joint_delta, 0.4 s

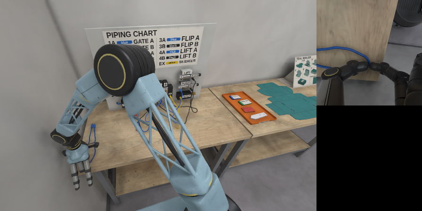R joints -27 37 26 107 -21 42 -117, 492 466 4, -3 0 -100, -100 -2 3, 1, tips 0 -14 158, 30 121 160, 0 10 160, -30 121 161. Torso joints 469. Base. Head -16 40. Camera 22 180 750, 74 -21 -64, -28 -96 0

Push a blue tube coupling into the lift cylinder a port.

R500501500500500500500499t500502500i500504496m500497500r500504496 B500500500
